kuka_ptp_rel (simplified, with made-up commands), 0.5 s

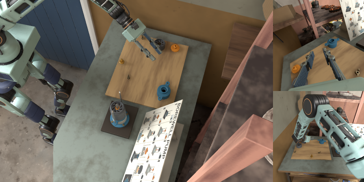R joints -36 57 1 91 -96 50 -38, 674 222 933, 78 -36 -52, -42 -91 -1, 39. Torso joints 416. Base. Camera 799 -537 2054, -13 43 -89, 97 25 -2

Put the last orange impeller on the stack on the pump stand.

PTP_REL {A1 -1.09, A2 7.39, A3 -0.62, A4 -12.19, A5 -12.49, A6 -11.20, A7 -3.18}
